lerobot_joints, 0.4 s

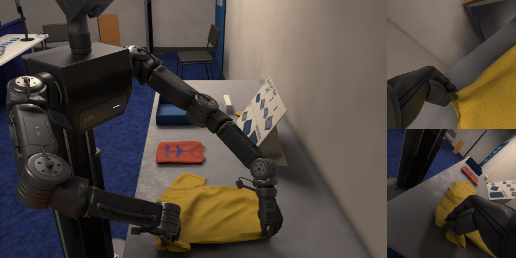R joints 74 33 -106 77 123 -62 -98, 458 -108 61, 0 0 -100, -60 80 0, 0, tips 12 32 105, 18 42 105, 4 41 105, -11 38 102, -23 40 92. L joints 64 11 -82 26 105 -40 -49, 674 112 36, 0 0 -100, -68 73 0, 0, tips 11 -35 104, 18 -40 105, 3 -42 106, -10 -38 102, -24 -40 92. Torso joints 797. Base. Camera 939 -651 808, -51 73 -46, 82 58 1
{"right_j1.pos": 73.9, "right_j2.pos": 32.7, "right_j3.pos": -106.0, "right_j4.pos": 77.2, "right_j5.pos": 122.9, "right_j6.pos": -62.0, "right_j7.pos": -98.3, "right_grip.pos": 0, "right_thumb_x.pos": 12.1, "right_thumb_y.pos": 31.6, "right_thumb_z.pos": 105.0, "right_index_x.pos": 17.8, "right_index_y.pos": 42.1, "right_index_z.pos": 105.5, "right_middle_x.pos": 4.2, "right_middle_y.pos": 41.3, "right_middle_z.pos": 105.3, "right_ring_x.pos": -11.0, "right_ring_y.pos": 38.3, "right_ring_z.pos": 102.5, "right_little_x.pos": -22.9, "right_little_y.pos": 39.6, "right_little_z.pos": 92.0, "left_j1.pos": 64.2, "left_j2.pos": 10.6, "left_j3.pos": -81.6, "left_j4.pos": 25.8, "left_j5.pos": 104.6, "left_j6.pos": -39.6, "left_j7.pos": -48.9, "left_grip.pos": 0, "left_thumb_x.pos": 11.2, "left_thumb_y.pos": -34.6, "left_thumb_z.pos": 103.8, "left_index_x.pos": 18.4, "left_index_y.pos": -40.5, "left_index_z.pos": 105.0, "left_middle_x.pos": 2.6, "left_middle_y.pos": -41.6, "left_middle_z.pos": 105.8, "left_ring_x.pos": -10.4, "left_ring_y.pos": -38.0, "left_ring_z.pos": 102.0, "left_little_x.pos": -23.6, "left_little_y.pos": -40.0, "left_little_z.pos": 92.0, "t1.pos": 797.4, "forward.pos": 0.0, "left.pos": 0.0, "turn_left.pos": 0.0}

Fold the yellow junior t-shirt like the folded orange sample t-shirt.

{"right_j1.pos": 71.0, "right_j2.pos": 33.4, "right_j3.pos": -105.3, "right_j4.pos": 73.1, "right_j5.pos": 122.8, "right_j6.pos": -63.0, "right_j7.pos": -103.0, "right_grip.pos": 0, "right_thumb_x.pos": 18.6, "right_thumb_y.pos": 71.1, "right_thumb_z.pos": 80.4, "right_index_x.pos": 15.3, "right_index_y.pos": 20.2, "right_index_z.pos": 93.5, "right_middle_x.pos": 4.4, "right_middle_y.pos": 31.0, "right_middle_z.pos": 99.3, "right_ring_x.pos": -10.9, "right_ring_y.pos": 39.1, "right_ring_z.pos": 102.4, "right_little_x.pos": -22.9, "right_little_y.pos": 40.3, "right_little_z.pos": 92.0, "left_j1.pos": 63.7, "left_j2.pos": 9.7, "left_j3.pos": -82.0, "left_j4.pos": 26.1, "left_j5.pos": 103.7, "left_j6.pos": -38.5, "left_j7.pos": -47.5, "left_grip.pos": 1, "left_thumb_x.pos": 18.4, "left_thumb_y.pos": -69.9, "left_thumb_z.pos": 81.2, "left_index_x.pos": 14.7, "left_index_y.pos": -18.6, "left_index_z.pos": 92.6, "left_middle_x.pos": 4.8, "left_middle_y.pos": -28.5, "left_middle_z.pos": 98.3, "left_ring_x.pos": -10.3, "left_ring_y.pos": -37.7, "left_ring_z.pos": 101.7, "left_little_x.pos": -23.6, "left_little_y.pos": -40.0, "left_little_z.pos": 92.0, "t1.pos": 797.4, "forward.pos": 0.1, "left.pos": 0.0, "turn_left.pos": 0.0}
